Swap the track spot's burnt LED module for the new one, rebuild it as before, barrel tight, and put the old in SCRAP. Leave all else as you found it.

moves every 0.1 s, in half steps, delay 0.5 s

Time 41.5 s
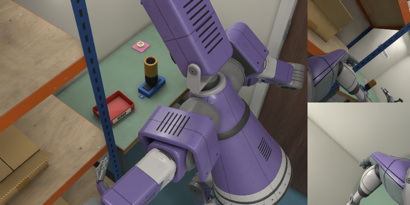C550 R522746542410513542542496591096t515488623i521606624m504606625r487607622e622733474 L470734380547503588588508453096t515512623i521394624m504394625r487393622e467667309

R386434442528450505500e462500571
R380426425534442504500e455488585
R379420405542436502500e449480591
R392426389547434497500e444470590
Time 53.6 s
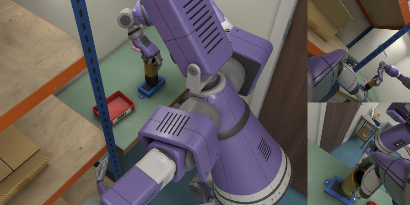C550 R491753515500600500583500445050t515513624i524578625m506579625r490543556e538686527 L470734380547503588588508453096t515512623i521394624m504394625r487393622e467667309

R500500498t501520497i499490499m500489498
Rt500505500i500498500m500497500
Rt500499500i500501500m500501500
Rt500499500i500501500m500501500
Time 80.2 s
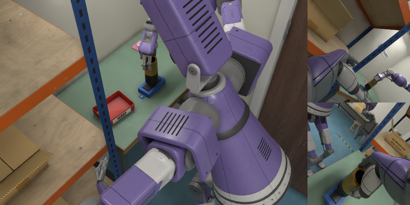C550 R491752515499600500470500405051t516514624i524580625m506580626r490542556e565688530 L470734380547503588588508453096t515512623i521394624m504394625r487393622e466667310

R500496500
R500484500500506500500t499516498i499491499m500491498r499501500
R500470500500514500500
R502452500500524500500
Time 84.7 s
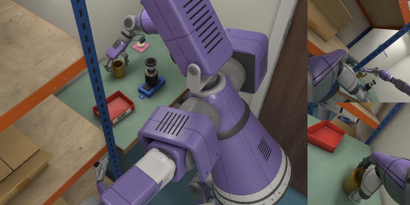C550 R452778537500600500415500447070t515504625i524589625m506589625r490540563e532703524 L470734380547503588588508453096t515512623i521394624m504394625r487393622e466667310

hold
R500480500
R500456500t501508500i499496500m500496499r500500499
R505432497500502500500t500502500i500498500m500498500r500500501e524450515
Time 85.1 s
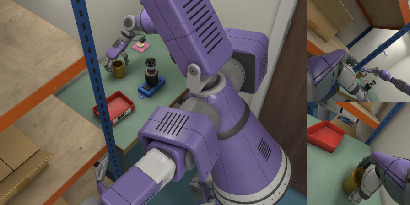C550 R452778537500600500415500447071t515504625i524589625m506589625r490540566e532703524 L470734380547503588588508453096t515512623i521394624m504394625r487393622e466667310

R515420492500504500500t500505500i500497500m500497500r500500501
R533410483500512500500t500499500i501500500m500500501
R549412473500518500500i500501500
R558410467498522500500i500501500e595436515
R559410465498522500500
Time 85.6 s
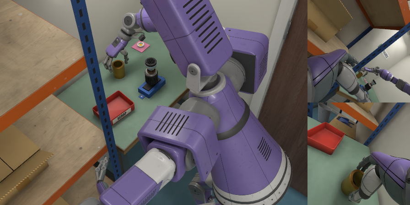C550 R452774537500600500415500447068t515505625i524588625m506588625r490540566e533701525 L470734380547503588588508453096t515512623i521394624m504394625r487393622e466667310

R561420464498524499500
R566432461500526498500
R576452456500530498500
R585470452498532500500
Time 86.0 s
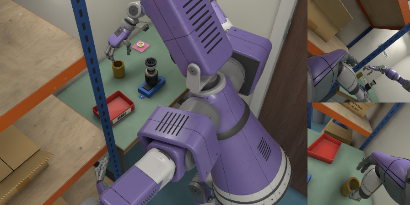C550 R458756534500600501411500454064t515508625i524586625m506587626r490540567e546688529 L470734380547503588588508453096t515512623i521394624m504394625r487393622e466667310

R585492452498532499500
R578508456498530499500
R548522471500520498500
R521528486
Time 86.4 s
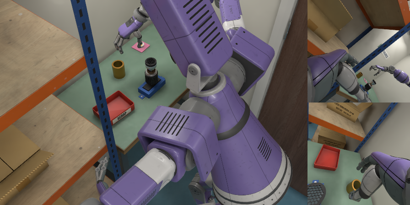C550 R471739527500600501405500470065t515507625i524587625m506587626r490540567e566679530 L470734380547503588588508453096t515512623i521394624m504394625r487393622e466667310

R505522495500502498500
hold
hold
hold
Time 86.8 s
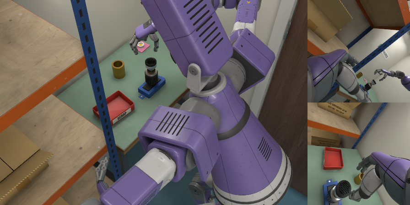C550 R488736517500600500400500493065t515507625i524587625m506587626r490540567e586684526 L470734380547503588588508453096t515512623i521394624m504394625r487393622e466667310

R499516502
R499530502
R500536500
R500532500
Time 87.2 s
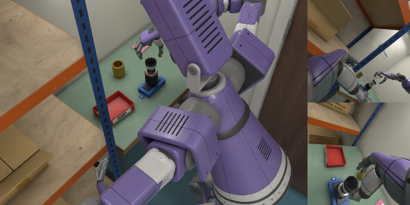C550 R491740515500600500400500497065t515507625i524587625m506587626r490540567e589687525 L470734380547503588588508453096t515512623i521394624m504394625r487393622e466667310

R500530500
R500530500
R500528500
R500524500
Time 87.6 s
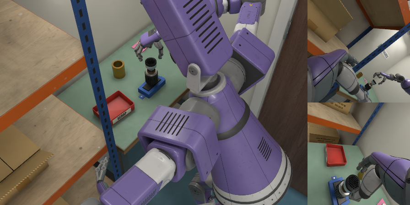C550 R491744515500600500400500497065t515507625i524587625m506587626r490540567e588687526 L470734380547503588588508453096t515512623i521394624m504394625r487393622e466667310

R502516500
hold
R500500500
hold
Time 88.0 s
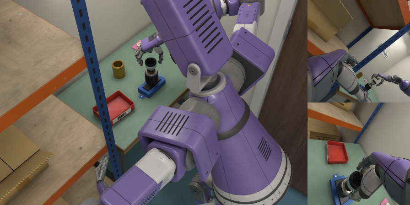C550 R491751515500600500400500497065t515507625i524587625m506587626r490540567e587688526 L470734380547503588588508453096t515512623i521394624m504394625r487393622e466667310

Rt500502500i500497500m500497500
Rt500504500i500495500m500495500
Ri500495500m500495500
Rt500504500i500495500m500494500
Rt500504500i500495500m500494500
Rt500504500i500495500m500494499
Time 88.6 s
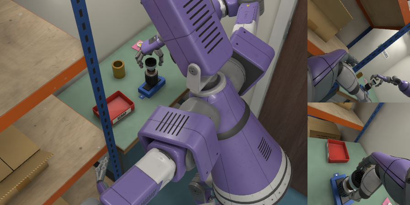C550 R491753515500600500400500497065t515507625i524587625m506587626r490540567e587688526 L470734380547503588588508453096t515512623i521394624m504394625r487393622e466667310

Rt500504500i500495500m500494499
Rt500504500i500495500m500494500
Rt500499500i500495500m501500500
Ri500495500
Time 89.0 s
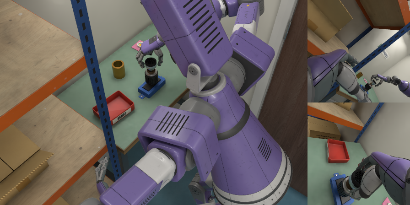C550 R491753515500600500400500497054t515512625i524580625m506580626r490540567e587688526 L470734380547503588588508453096t515512623i521394624m504394625r487393622e466667310

Rt500505499i499499500m500497499r500500499
Rt500512499i499498500m500494499r500500497
R500498500t501516498i499495499m499493499
R500484502t501514498m500494498r500500497
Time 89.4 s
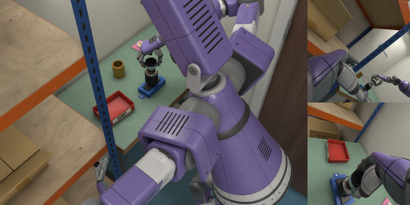C550 R491753515500600500400500497045t515514625i524574625m506574626r490540567e587688526 L470734380547503588588508453096t515512623i521394624m504394625r487393622e466667310

R501468506t501514498i499492498m500491498r500500497
R504462517r500500497
R508466533r500500497
R514476554
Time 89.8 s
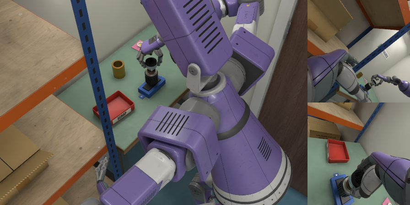C550 R491753515500600500400500497044t515515624i524574626m506574625r490540565e587688526 L470734380547503588588508453096t515512623i521394624m504394625r487393622e466667310

R518486572t500515498m500493498r500501497
R520504573
R519520569
R517542560i500494499r500501498
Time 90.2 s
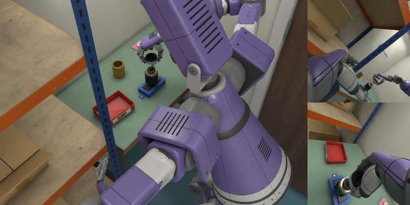C550 R491747518500600500400500497043t515516624i523573625m507573626r490540561e588688526 L470734380547503588588508453096t515512623i521394624m504394625r487393622e466667310

R513560550
R511572545
R511574545
R513576544
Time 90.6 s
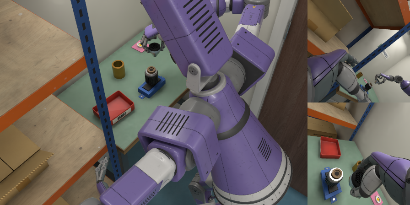C550 R495746532500600500400500497043t515516625i523573625m507573626r490541558e592689524 L470734380547503588588508453096t515512623i521394624m504394625r487393622e466667310

R511576543
R509574535
R506570525
R503552514
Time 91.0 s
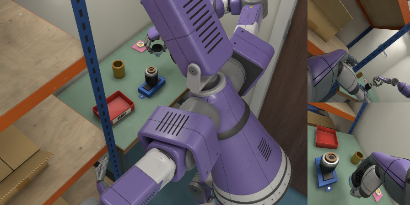C550 R498759542500600500400500497043t515516625i524573625m507573626r490542556e590690525 L470734380547503588588508453096t515512623i521394624m504394625r487393622e466667310

R501532504
R500520500
R500516500
R500510500
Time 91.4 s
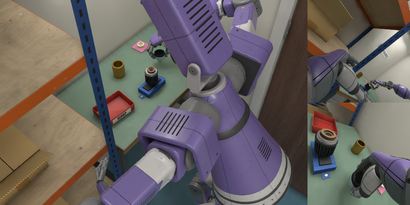C550 R500774550500600500400500497043t515516625i524573625m507573626r490542556e584691527 L470734380547503588588508453096t515512623i521394624m504394625r487393622e466667310

hold
Rt502515498m499492498r500501500
hold
Rt501511498i499495499m499494498
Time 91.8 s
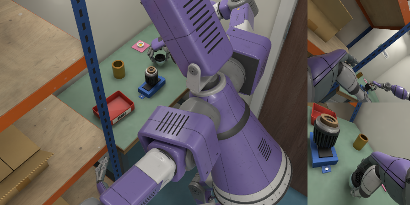C550 R500781551500600500400500497043t515516625i524573625m507573626r490542556e580694528 L470734380547503588588508453096t515512623i521394624m504394625r487393622e466667310

Rt500504500i500498500m500498500
Rt499500500i500501500m501501500r500499500
Rt499499500m501502500
Rt499499500i500502500m500502500
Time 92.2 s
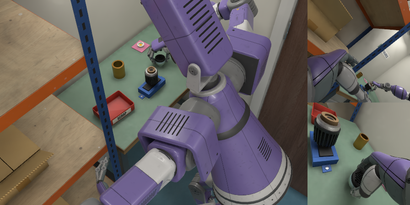C550 R500782551500600500400500497043t515516625i524573625m506573625r490543556e580694528 L470734380547503588588508453096t515512623i521394624m504394625r487393622e466667310

Rt500498500i500503500m500502500
Rt500495500i500507500m500507500r500499502
Rt500493500i500510500m500510500r500499505
Rt500496500r500498506
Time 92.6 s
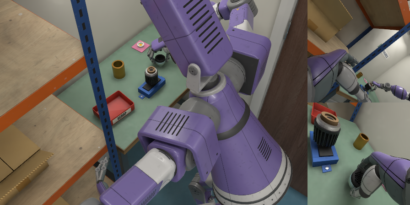C550 R500782551500600500400500497046t515514625i524574625m507575626r490542556e580694528 L470734380547503588588508453096t515512623i521394624m504394625r487393622e466667310

Rr500499506
Rr500499505
hold
R500498500r500500502
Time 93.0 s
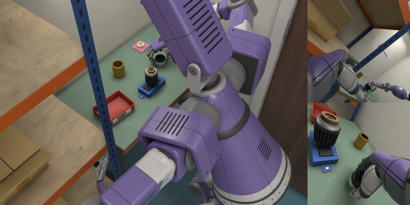C550 R500782551500600500400500497054t515511625i524579625m507580626r490542557e580694528 L470734380547503588588508453096t515512623i521394624m504394625r487393622e466667310

hold
Rt500501500
hold
hold
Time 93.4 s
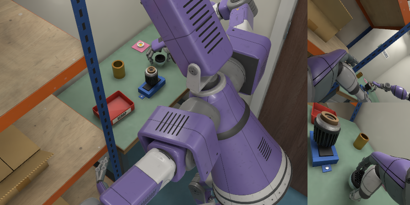C550 R500782551500600500400500497063t515508625i524585625m507585626r490540565e580694528 L470734380547503588588508453096t515512623i521394624m504394625r487393622e466667310

R500482500t500504500i499495500m500495500
R500462498
R498440492500502500500t500504500i500495500m500495500
R495430481t500501500i500499500m500499500
R489430455500506500500t500505500i500497500m500497500r500500499
R482440430500510500500t500501500i500499500m500499500r500500501
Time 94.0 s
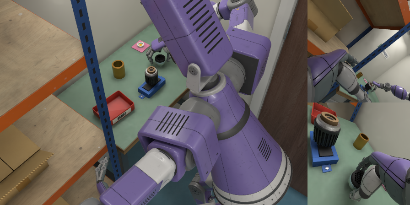C550 R500782551500600500400500497062t515508625i524585625m507585626r490540566e580694528 L470734380547503588588508453096t515512623i521394624m504394625r487393622e466667310

R477442417500512500500t500502500i500498500m500498500r500501500
R477444415498514500500i500501500m500501500r500500501
R477444415498514500500
R477446417498514500500m500501500
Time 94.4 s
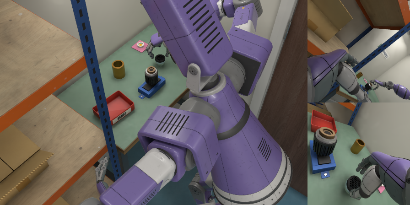C550 R500771550500600500400500498053t515512625i524580625m507580626r490540566e585692527 L470734380547503588588508453096t515512623i521394624m504394625r487393622e466667310

R479456423500512500500
R482472435500510500500
R488496460
R496516483
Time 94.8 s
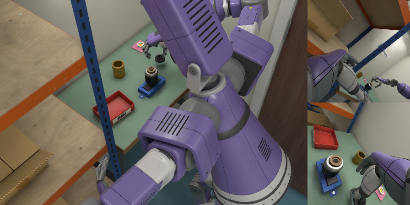C550 R496758533500600500400500506049t515514625i524578625m507579626r490541566e591691525 L470734380547503588588508453096t515512623i521394624m504394625r487393622e466667310

R500518494
hold
hold
hold
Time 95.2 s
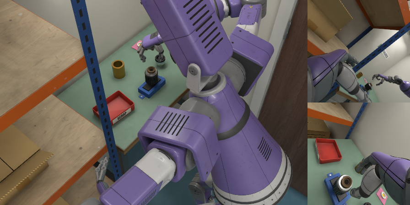C550 R491749518500600501401500514050t515515625i524579625m507580626r490540567e589689526 L470734380547503588588508453096t515512623i521394624m504394625r487393622e466667310

R500514502
R501528504
R500534502
R500528500
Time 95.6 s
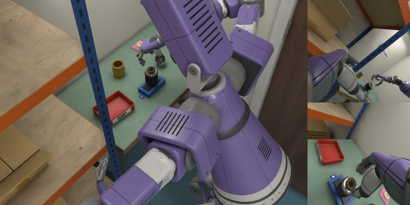C550 R491751515500600500401500515050t515515625i524579625m507580626r490540567e587690526 L470734380547503588588508453096t515512623i521394624m504394625r487393622e466667310

R500524500
R500518500
R500512500
hold
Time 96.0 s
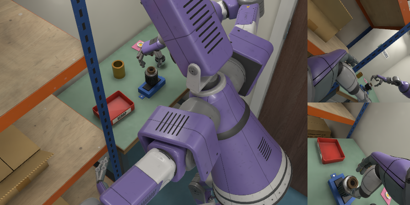C550 R491755515500600500401500515050t515515625i524579625m507580626r490540567e587690526 L470734380547503588588508453096t515512623i521394624m504394625r487393622e466667310

hold
hold
Rt500505500i500495500m500495500
hold
